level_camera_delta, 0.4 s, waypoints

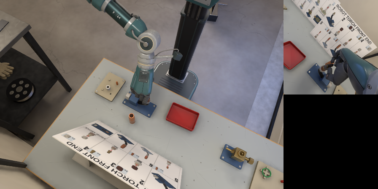R 15 708 323, 1 100 0, -22 0 -98, 8, tips 17 31 106, 18 64 108, 6 43 74, -10 40 66, -21 39 60. Camera 863, 0 91 42, 100 1 0

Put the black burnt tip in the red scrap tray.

R500500502500600500501t500499500i500500500m500500500r500501500l501500499
